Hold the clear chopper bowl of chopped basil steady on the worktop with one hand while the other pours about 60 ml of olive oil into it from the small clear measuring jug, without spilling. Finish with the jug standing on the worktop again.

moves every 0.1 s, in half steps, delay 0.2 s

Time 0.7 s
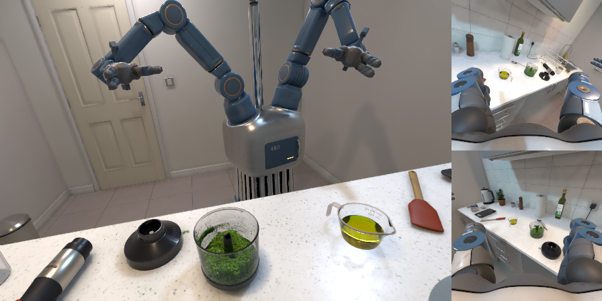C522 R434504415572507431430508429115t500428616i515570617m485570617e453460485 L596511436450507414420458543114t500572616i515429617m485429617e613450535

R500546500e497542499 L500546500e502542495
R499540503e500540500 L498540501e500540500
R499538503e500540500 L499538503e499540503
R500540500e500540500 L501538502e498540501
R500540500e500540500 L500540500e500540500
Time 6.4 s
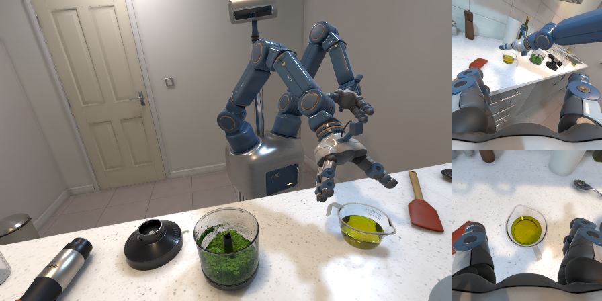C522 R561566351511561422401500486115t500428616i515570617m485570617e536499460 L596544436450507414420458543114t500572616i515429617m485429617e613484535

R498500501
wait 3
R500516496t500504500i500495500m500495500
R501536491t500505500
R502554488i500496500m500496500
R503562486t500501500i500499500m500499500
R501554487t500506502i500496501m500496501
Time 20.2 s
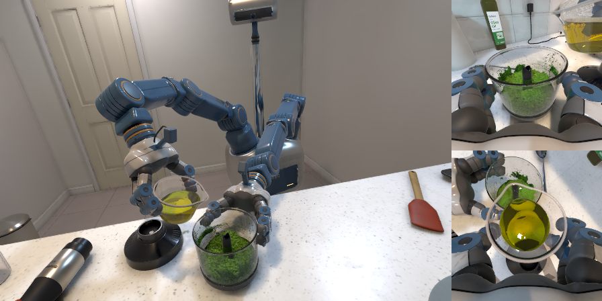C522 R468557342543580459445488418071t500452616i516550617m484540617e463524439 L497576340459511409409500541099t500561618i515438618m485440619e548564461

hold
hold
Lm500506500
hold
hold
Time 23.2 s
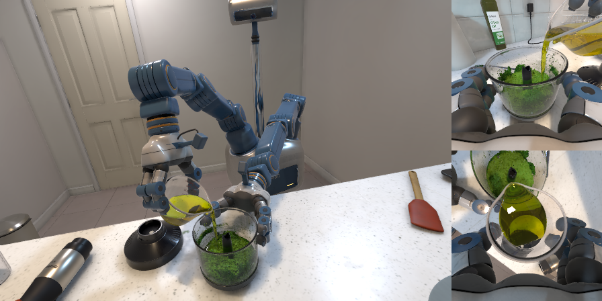C522 R470556341509594466452474416071t500452616i516550617m484540617e475521435 L497576341459511409409500541099t500561618i515439618m485441618e548564461

R502496499500500504500
R501496502500500504500
R501496502502500504500
R503496501502500504500
R503496501500500504500 Lt500491501i500509501m500507501
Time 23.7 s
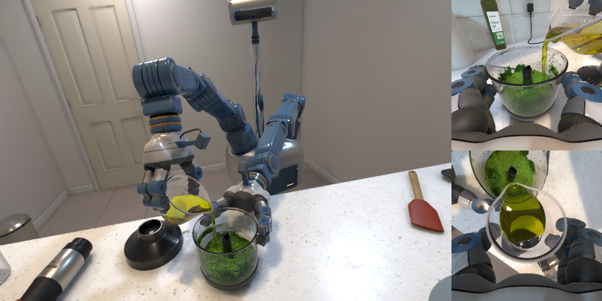C522 R471555341505594467453473416071t500452616i515550617m484540617e477522434 L497576340459511409409500541099t500561618i515439618m485441618e548564461

R501496502500500504500
hold
R501498502502500504500
R501496502
R503496501501500502500
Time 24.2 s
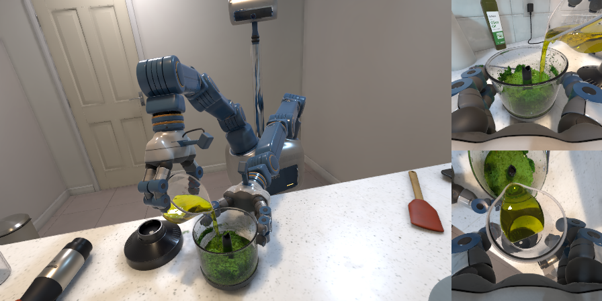C522 R471555341502595468454472416071t500452616i515550617m484540617e479521433 L497576340459511409409500541099t500561617i515439618m485441618e548564461

R500496500500500504500
hold
hold
R499502503499500494500
R494506502497500484500
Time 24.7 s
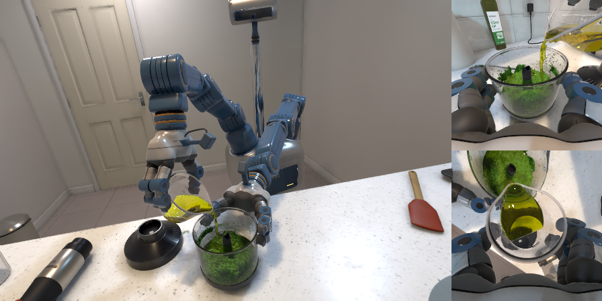C522 R471554341500595468455471416071t500452616i515550617m484540617e480522433 L497576340459511409409500541099t500561617i515439618m485441618e548564461

R493508503495500478500
R493508503495500474500
R493504503494500472500
R490504502494500472500
R490502502494500472500
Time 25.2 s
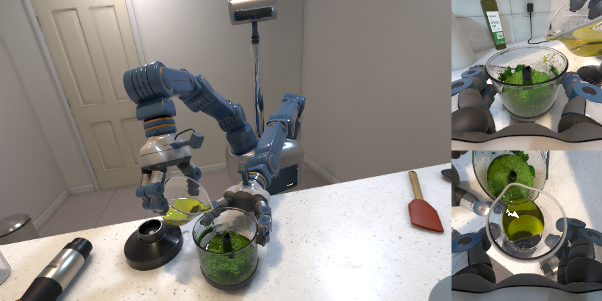C522 R470557341519592465449478417071t500452616i515550617m484540617e472522436 L497576340459511409409500541099t500561617i515439618m485441618e548564461

R491500504494500472500
R493494503493500475500
R493492503494500476500
R496494502497500484500
Ri500487499m502492498
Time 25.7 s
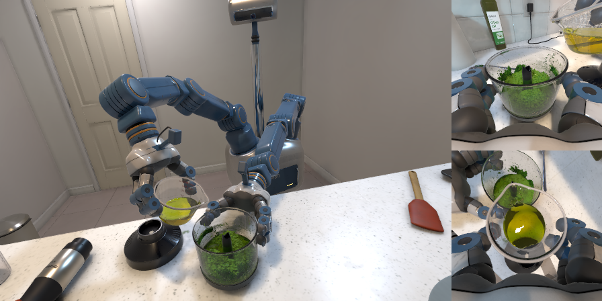C522 R467556342541582460445487418071t500452616i515550617m484540617e464525438 L497576341459511409409500541099t500561617i515439618m485441618e548564461

hold
hold
hold
hold
R501500502
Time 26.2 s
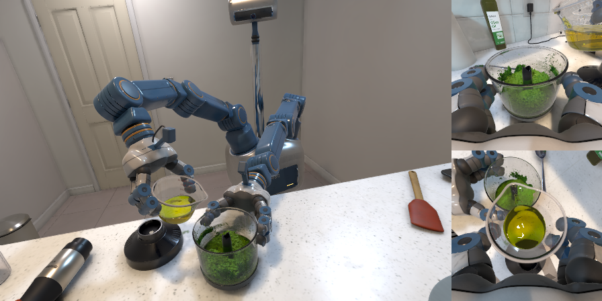C522 R467556342543581459445488418071t500452616i516550617m485540617e464526437 L497576340459511409409500541099t500561617i515439618m485441618e548564461

R502502504
R501500502
hold
hold
hold
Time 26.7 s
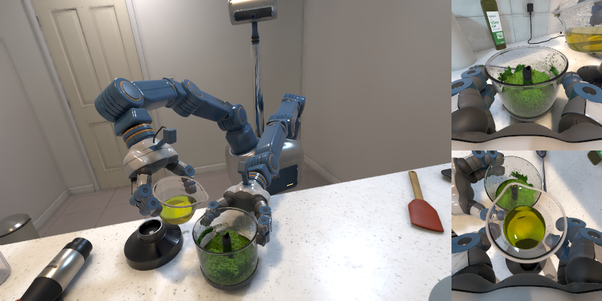C522 R467557342543581460445488418071t500452616i516550617m485540617e463525438 L497576340459511409409500541099t500561617i515439618m485441618e548564461

hold
hold
hold
hold
Lt500495501i500504501m500504501
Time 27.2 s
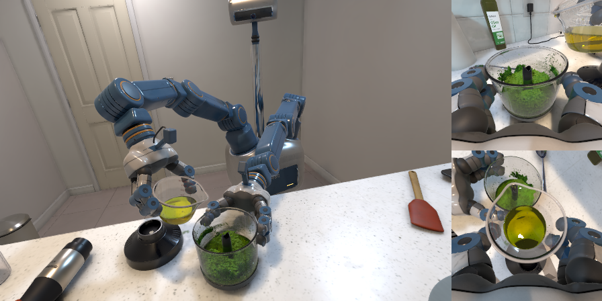C522 R467557342543581460445488418071t500452616i516550617m485540617e463525438 L497576340459511409409500541099t500561617i515439618m485441618e548564461

Lt500499500i500501500m500501500
Lt500501500i500499500m500499500
Lt500502500i500498500m500498500
Lt500502500i500498500m500497500
Lt500503500i500497500m500497500
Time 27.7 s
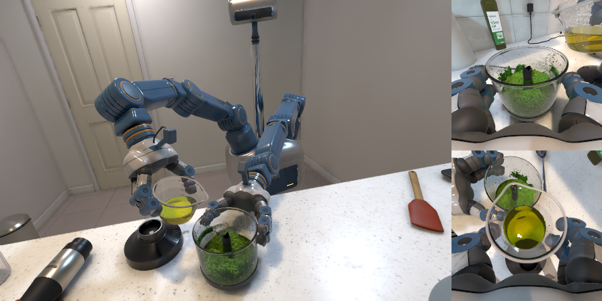C522 R467557342543581460445488418071t500452616i516550617m485540617e463525438 L497576340459511409409500541102t500563617i515437618m485440618e548564461

Lt500504501i500494500m500493500
Lt500504501i500494500m500493500
Lt500504500
Lt500504498m500497499
L492502508502504499500
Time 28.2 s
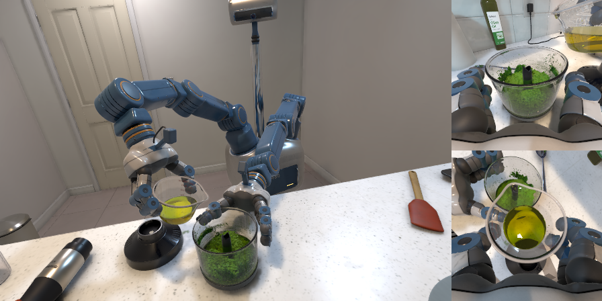C522 R467557342543581459445488418071t500452616i516550617m485540617e463525438 L497576340459511409409500541114t500569617i515430617m485431618e548564461

L496500515504504498500t500502499e482430510
L515486520507504497500e478402520
L530474529511504495500e491390519
R512496503498502496500 L527470543517508493500
R534494503499502492500 L524466555519510489500
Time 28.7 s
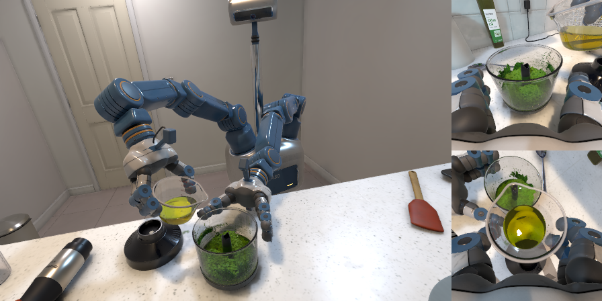C522 R467557342543581459445488418071t500452616i516550617m485540617e463525438 L499574345456516411410500544114t500572616i515429617m485430617e545545464

R559490505496502486500 L528456564518510490500
R585488505495506483500 L535450572514508492500
R599488507496510480500 L547454573508504494500
R603490508496514480500 L555464572
R603494508495516483500 L562472569504500498500
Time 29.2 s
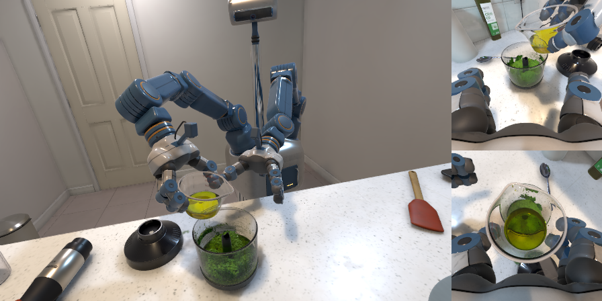C522 R486555342551573455439493421071t500452616i516550617m485540617e463516444 L509562362452531418414500550114t500572616i515429617m485430617e554514475

R605496507494518485500 L566478567
R605498507494522487500 L570480568502498499500
R603502508495524489500 L572484567
R603506508497526493500 L572486565
R603510508498528496500 L572486565501500497500
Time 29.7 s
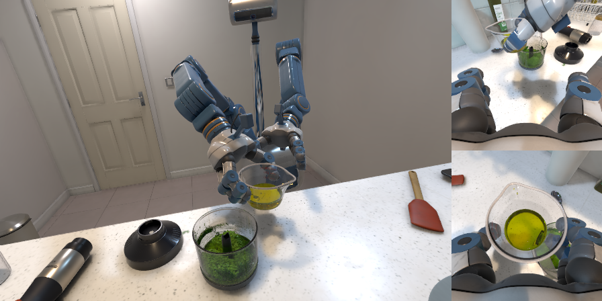C522 R515555344550564442425499434071t500452616i516550617m485540617e470505450 L528556381453532418413499549114t500572616i515429617m485430617e563496490

R596512506497528499500i498487499m500492499e579472501 L569488559
R583514506497526499500 L560490553
R574518505499526498500 L555492546501498497500
R570522505500526500500 L554492544
R570526505500528500500 L555494548
